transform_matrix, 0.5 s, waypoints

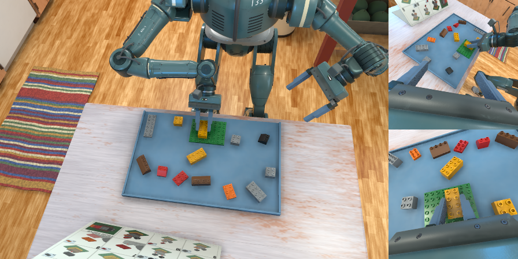R 448 -71 800, 70 2 -72, 3 -100 0, 30. L 420 222 978, 33 -69 -64, -90 -44 1, 110. Base. Camera 974 49 1735, -48 -14 -87, -18 98 -6
right matrix: 0.718 0.031 0.696 0.448 0.020 -1.000 0.024 -0.071 0.696 -0.003 -0.718 0.800; gripper: 0.030
left matrix: 0.286 -0.900 0.330 0.420 -0.574 -0.436 -0.693 0.222 0.767 0.008 -0.641 0.978; gripper: 0.110
base: 0.000 0.000 0.000

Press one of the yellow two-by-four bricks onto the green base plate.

right matrix: 0.734 0.030 0.678 0.448 0.024 -1.000 0.019 -0.071 0.679 0.003 -0.734 0.783; gripper: 0.000
left matrix: 0.286 -0.900 0.330 0.420 -0.574 -0.437 -0.693 0.222 0.767 0.009 -0.642 0.978
